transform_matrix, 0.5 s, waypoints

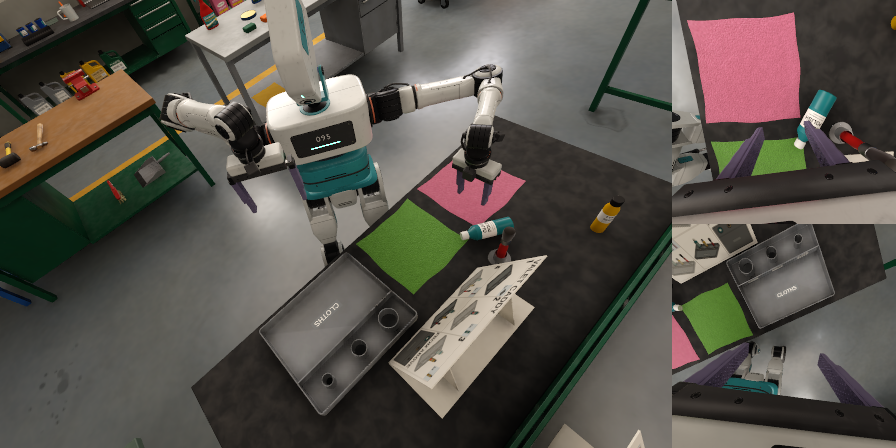R 416 -146 411, 0 0 -100, 0 -100 0, 128. L 359 424 143, -3 6 -100, 81 59 1, 74. Base. Camera 1016 58 1044, -60 -8 -80, 15 97 -21
right matrix: 1.000 0.000 -0.001 0.416 0.000 -1.000 0.001 -0.146 -0.001 -0.001 -1.000 0.411; gripper: 0.128
left matrix: -0.586 0.810 -0.035 0.359 0.808 0.587 0.058 0.424 0.067 0.006 -0.998 0.143; gripper: 0.074
base: 0.000 0.000 0.000

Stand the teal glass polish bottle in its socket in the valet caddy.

right matrix: 1.000 0.000 -0.001 0.415 0.000 -1.000 0.001 -0.146 -0.001 -0.001 -1.000 0.411
left matrix: -0.921 0.375 0.107 0.361 0.374 0.927 -0.029 0.418 -0.110 0.013 -0.994 0.135
